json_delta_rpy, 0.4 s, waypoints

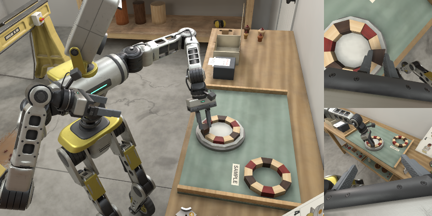R 302 -85 363, 33 79 -53, 95 -26 19, 110. L 398 277 85, 39 -22 -90, -49 -87 0, 27. Base. Camera 945 -462 925, -57 53 -63, 72 69 -7

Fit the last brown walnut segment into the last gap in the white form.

{"right": {"position": {"x": 0.0, "y": 0.1, "z": 0.0}}, "left": {"position": {"x": 1.5, "y": 2.7, "z": -16.1}, "grip": 0.15}}
